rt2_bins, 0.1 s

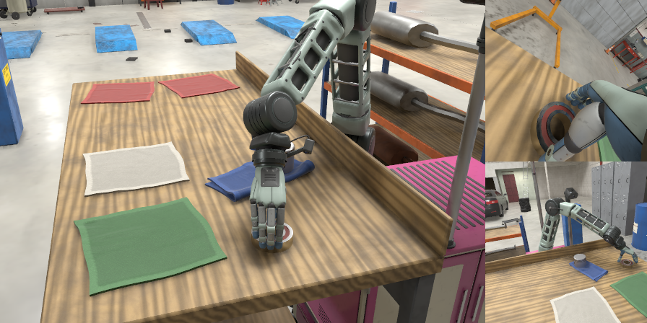R 684 414 910, 0 0 -100, 32 95 0, 81, tips 13 -10 103, 18 89 104, 4 89 106, -10 90 102, -23 85 87. Camera 944 1111 1410, -25 -87 -44, -96 28 -1

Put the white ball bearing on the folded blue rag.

0 128 128 125 128 128 128 0 128 128 128 128 128 128 128 128 128 128 128 128 128 128 128
